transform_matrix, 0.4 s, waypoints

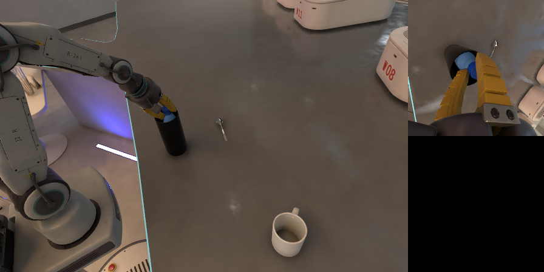R 461 160 196, 44 17 -88, 86 21 47, 31. Camera 301 -509 686, 28 67 -69, 85 -50 -14
matrix: -0.263 0.860 0.438 0.461 0.963 0.207 0.172 0.160 0.057 0.467 -0.882 0.196; gripper: 0.031

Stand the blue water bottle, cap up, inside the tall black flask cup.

matrix: -0.264 0.859 0.438 0.461 0.963 0.207 0.174 0.160 0.059 0.468 -0.882 0.193; gripper: 0.004
